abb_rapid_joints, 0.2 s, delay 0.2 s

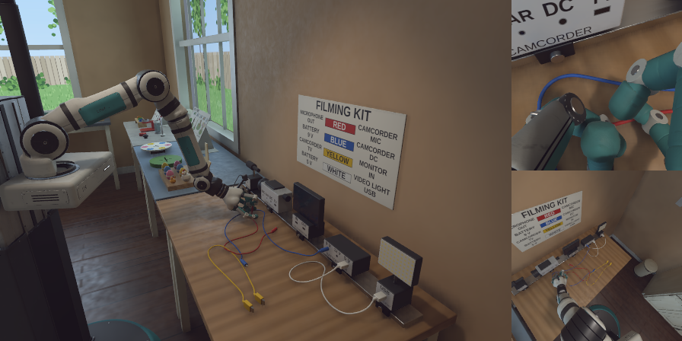R joints -27 62 101 34 -40 133, 700 227 36, 82 2 -57, -45 -60 -66, 40, tips 0 23 110, 26 -8 108, 21 29 146, 16 -19 80, -34 -11 146. Torso joints 738. Base. Camera 625 -966 649, 6 94 -34, 100 -7 -2
MoveAbsJ [-27.1,61.9,101.0,33.8,-40.2,132.5], vmax, fine, tool0;
g_MoveTo 40.3;
Set_thumb [0.0,23.5,109.8];
Set_index [26.1,-8.2,108.0];
Set_middle [21.5,29.3,146.5];
Set_ring [15.7,-18.9,80.3];
Set_little [-34.4,-10.9,146.4];
Set_torso [737.6];
Set_base [0.0,0.0,0.0];

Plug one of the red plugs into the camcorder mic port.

MoveAbsJ [-27.6,59.2,101.9,35.6,-38.8,130.8], vmax, fine, tool0;
g_MoveTo 41.8;
Set_thumb [0.0,28.0,100.4];
Set_index [26.2,-8.2,108.0];
Set_middle [21.4,28.9,146.3];
Set_ring [12.6,-17.2,93.0];
Set_little [-33.8,-10.9,146.4];
Set_base [0.2,0.1,0.0];
